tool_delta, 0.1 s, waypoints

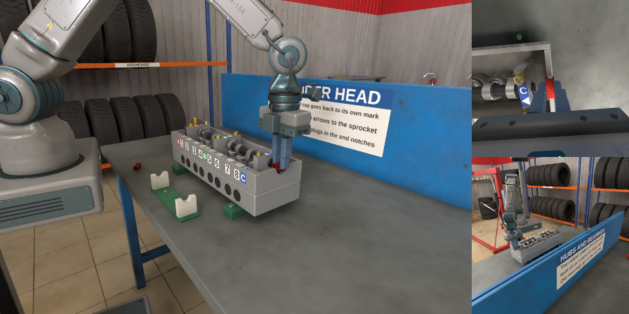R 100 217 561, 0 100 1, 58 1 -82, 13. Base. Camera 1156, 0 34 94, 100 1 0

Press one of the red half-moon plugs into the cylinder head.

R500500510500500500488 B500500500
